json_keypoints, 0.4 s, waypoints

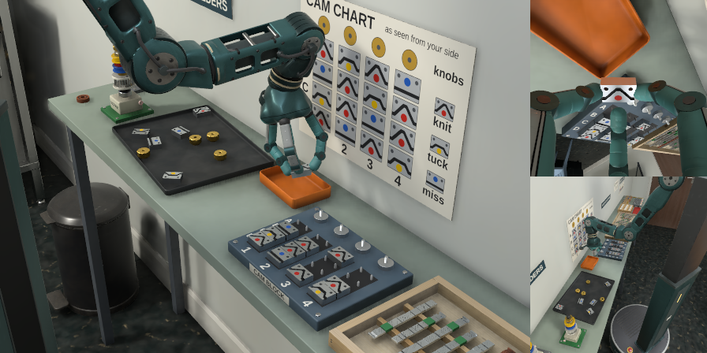R 437 168 85, 24 -31 -92, 77 -51 38, 28, tips 0 -28 152, 23 13 152, -11 6 147. Base. Camera 462 -976 729, -7 86 -50, 100 7 -1
{"arm": {"points": [407.9, 205.1, 195.7, 418.5, 180.3, 76.3, 455.8, 155.7, 94.4], "thumb": [0.0, -27.6, 151.7], "index": [23.3, 13.4, 151.6], "middle": [-11.1, 6.4, 146.7]}, "base": [0.0, 0.0, 0.000]}

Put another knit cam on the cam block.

{"arm": {"points": [449.3, 120.2, 189.1, 432.4, 102.3, 70.5, 446.0, 72.7, 77.8], "thumb": [0.0, -17.1, 147.7], "index": [10.4, 5.5, 145.8], "middle": [-10.7, 6.8, 146.7]}, "base": [0.2, 0.0, 0.000]}
